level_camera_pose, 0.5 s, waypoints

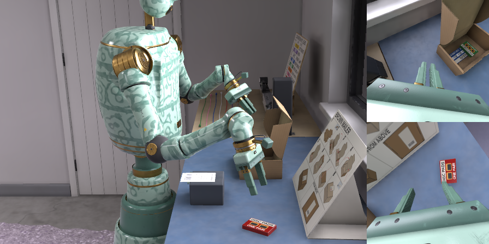R 204 602 1338, 27 95 -15, -51 1 -86, 69. L 270 533 1966, 55 72 -42, -72 17 -67, 10. Base. Camera 702, -1 28 96, 100 4 0
R551651585527595485449501414069 L568633741555572458428517433010 B500500500

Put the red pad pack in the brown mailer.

R549651565526595482441500419069 L568633741555572458428516433010
